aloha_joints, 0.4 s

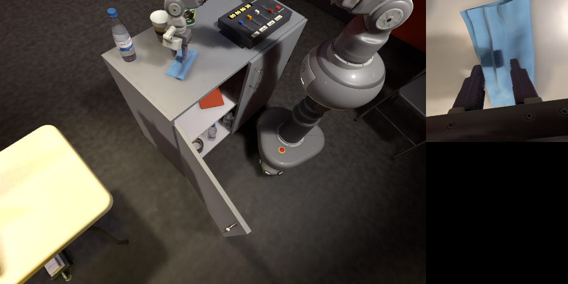R joints 9 76 17 40 -19 64 -69, 716 -48 862, 3 -1 -100, -95 31 -3, 38. Torso joints 155. Camera 585 684 1536, -3 -42 -90, -100 -3 5
[0.164, 1.328, 0.291, 0.703, -0.325, 1.111, -1.209, 0.40, 0.155]

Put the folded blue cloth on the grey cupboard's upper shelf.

[0.220, 1.205, 0.295, 0.899, -0.319, 1.069, -1.213, 0.40, 0.155]
